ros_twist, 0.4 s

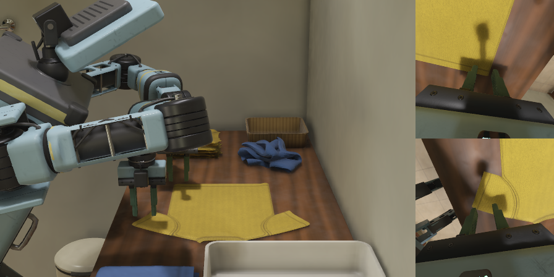R 326 11 42, 1 0 -100, 99 -10 1, 34. L 424 238 38, 0 -1 -100, -99 11 0, 32. Base. Camera 329 -1363 649, 11 95 -30, 99 -12 -2

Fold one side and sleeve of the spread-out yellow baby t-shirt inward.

right_twist: {linear: {x: -0.005, y: 0.005, z: -0.010}, angular: {x: 0.00, y: 0.00, z: -0.09}}
right_gripper: {position: 0.031}
left_twist: {linear: {x: 0.003, y: 0.000, z: -0.013}, angular: {x: 0.00, y: 0.01, z: -0.09}}
left_gripper: {position: 0.029}
cmd_vel: {linear: {x: 0.000, y: 0.000}, angular: {z: 0.000}}
